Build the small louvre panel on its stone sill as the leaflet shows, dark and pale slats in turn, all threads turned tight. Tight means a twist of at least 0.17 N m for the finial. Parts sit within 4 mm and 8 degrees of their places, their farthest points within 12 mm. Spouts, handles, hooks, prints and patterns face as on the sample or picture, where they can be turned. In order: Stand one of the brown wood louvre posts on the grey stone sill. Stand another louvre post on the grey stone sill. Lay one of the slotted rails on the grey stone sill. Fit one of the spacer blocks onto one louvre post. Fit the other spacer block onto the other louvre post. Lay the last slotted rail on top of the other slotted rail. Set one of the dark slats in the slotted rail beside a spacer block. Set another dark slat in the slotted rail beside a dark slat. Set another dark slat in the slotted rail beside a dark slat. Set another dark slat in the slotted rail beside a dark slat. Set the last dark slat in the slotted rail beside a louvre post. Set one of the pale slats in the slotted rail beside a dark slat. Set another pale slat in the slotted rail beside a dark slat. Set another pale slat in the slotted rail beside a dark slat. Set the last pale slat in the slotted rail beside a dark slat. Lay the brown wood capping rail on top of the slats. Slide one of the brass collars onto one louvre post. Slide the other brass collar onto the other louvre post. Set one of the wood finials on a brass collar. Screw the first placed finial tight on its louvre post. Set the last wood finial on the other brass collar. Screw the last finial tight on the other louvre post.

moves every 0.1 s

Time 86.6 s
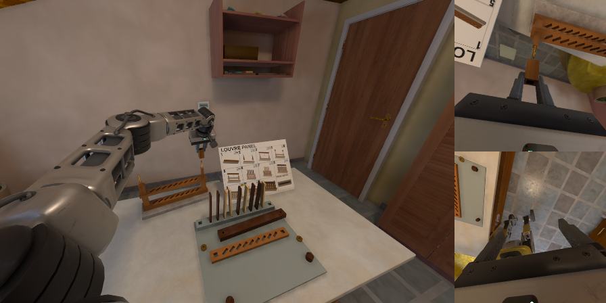C525 R585547247500600500578500437110e614516185 L464582423478587545410500456024e441531336 E539525

L500512500
L500509500
L500508499
L500513499
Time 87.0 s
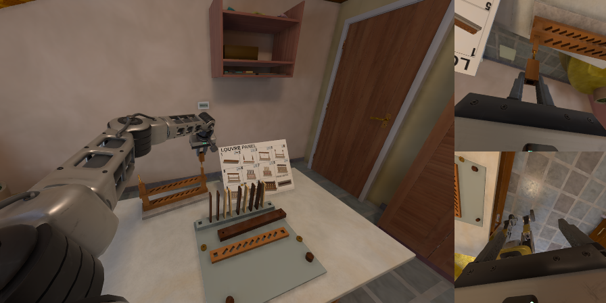C525 R585547247500600500578500437110e614516185 L464586423478587545410500456024e440532336 E539525

L500519500
L500520500
L500517500
L500512499
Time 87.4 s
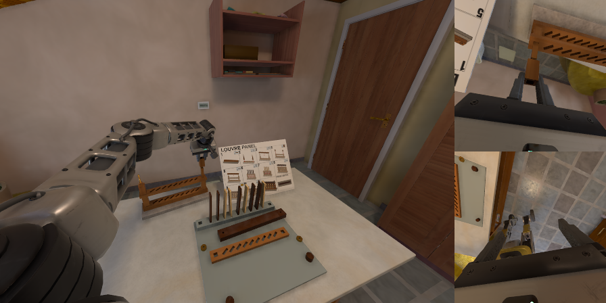C525 R585547247500600500578500437110e614516185 L464594423478587545410500456024e441535336 E539525

L500509500
L500512500
L500516500
L500521500
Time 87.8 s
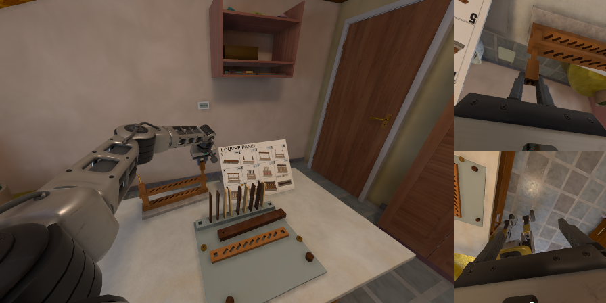C525 R585547247500600500578500437110e614516185 L464600423478587545410500456024e441537337 E539525

L500524499
L500523499
L500519500
L500513500
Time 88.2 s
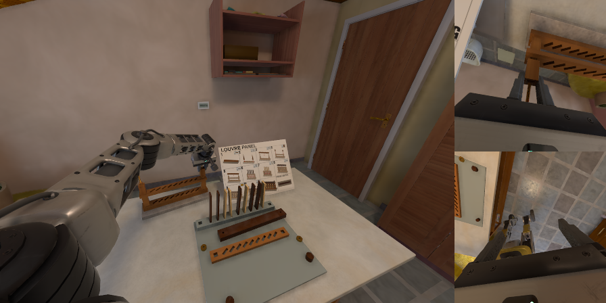C525 R585547247500600500578500437110e614516185 L464608423478587545410500456024e443542337 E539525

L500508500
L500503500
hold
L500501500500500501500
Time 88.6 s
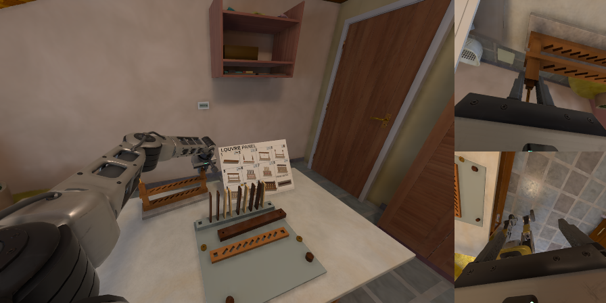C525 R585547247500600500578500437110e614516185 L464611423478587545410500456024e444543337 E539525

hold
L500501500
L500501500500500500517
hold
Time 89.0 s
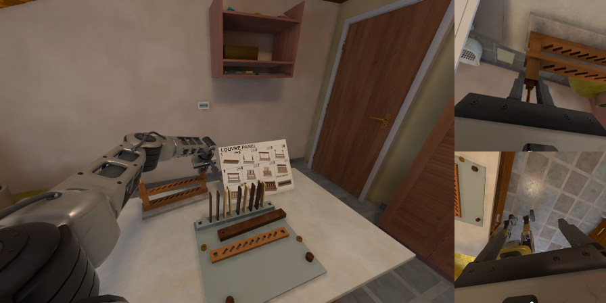C525 R585547247500600500578500437110e614516185 L464611423477586545410499456024e444543337 E539525

hold
hold
L500499500
L500494500
L500488500
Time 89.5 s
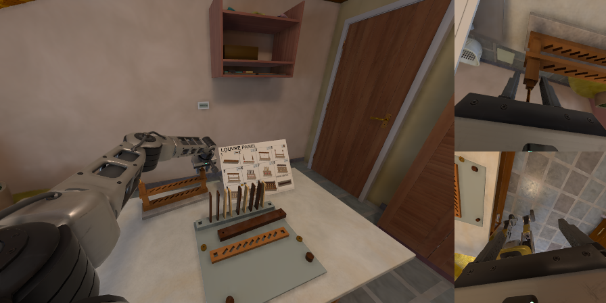C525 R585547247500600500578500437110e614516185 L464611423477586545410499456041e444542337 E539525

L500476500
L500466500
L500457500e494479498
L501456499
